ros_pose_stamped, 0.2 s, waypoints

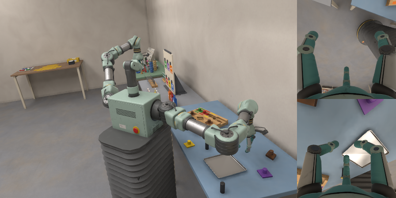R 207 -587 913, 0 1 -100, -87 49 0, 45, tips 0 -31 147, 26 15 147, -26 15 147. L 502 316 1216, 0 0 -100, 0 -100 0, 142, tips 0 82 147, 71 -41 147, -71 -41 147. Base. Camera -870 -787 1648, 74 56 -37, 57 -82 -11
right_pose: {position: {x: 0.2067, y: -0.5868, z: 0.9133}, orientation: {x: -0.504, y: 0.864, z: 0.002, w: 0.002}}
right_gripper: {position: 0.0450}
right_thumb: {thumb_x: 0.0000, thumb_y: -0.0307, thumb_z: 0.1468}
right_index: {index_x: 0.0263, index_y: 0.0154, index_z: 0.1468}
right_middle: {middle_x: -0.0263, middle_y: 0.0151, middle_z: 0.1469}
left_pose: {position: {x: 0.5019, y: 0.3157, z: 1.2156}, orientation: {x: 1.000, y: 0.000, z: -0.001, w: 0.000}}
left_gripper: {position: 0.1421}
left_thumb: {thumb_x: 0.0000, thumb_y: 0.0820, thumb_z: 0.1466}
left_index: {index_x: 0.0711, index_y: -0.0411, index_z: 0.1465}
left_middle: {middle_x: -0.0711, middle_y: -0.0410, middle_z: 0.1465}
base: {forward: 0.0000, left: 0.0000, turn_left: 0.000}

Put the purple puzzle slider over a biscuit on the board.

right_pose: {position: {x: 0.1754, y: -0.6433, z: 0.9116}, orientation: {x: -0.505, y: 0.863, z: 0.000, w: -0.001}}
right_gripper: {position: 0.0451}
right_thumb: {thumb_x: 0.0000, thumb_y: -0.0310, thumb_z: 0.1467}
right_index: {index_x: 0.0264, index_y: 0.0154, index_z: 0.1468}
right_middle: {middle_x: -0.0264, middle_y: 0.0150, middle_z: 0.1469}
left_pose: {position: {x: 0.5020, y: 0.3156, z: 1.2158}, orientation: {x: 1.000, y: 0.000, z: -0.001, w: 0.000}}
base: {forward: 0.0001, left: 0.0002, turn_left: 0.000}
